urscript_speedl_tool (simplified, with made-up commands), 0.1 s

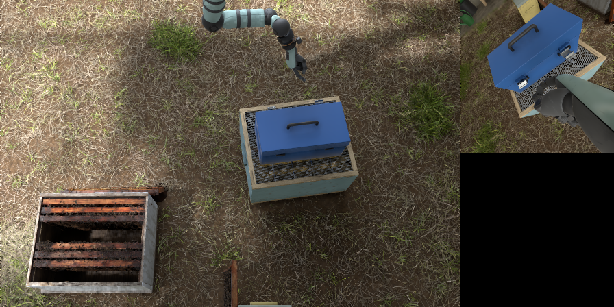R 331 1753 1107, 85 53 -1, -38 60 -70, 0, tips 33 78 94, 26 110 121, 5 41 64, -11 37 58, -27 36 54. Base. Camera 2261, -2 93 36, 100 2 0

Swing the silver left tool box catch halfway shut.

speedl(in_tool([0.000, 0.000, 0.000, 0.00, 0.00, 0.00]), a=5)
rq_move(255)
set_thumb([0.000, 0.000, 0.000])
set_index([0.000, 0.000, 0.000])
set_middle([0.000, 0.000, 0.000])
set_ring([0.000, 0.000, 0.000])
set_little([0.000, 0.000, 0.000])
set_base([0.000, 0.000, 0.00])
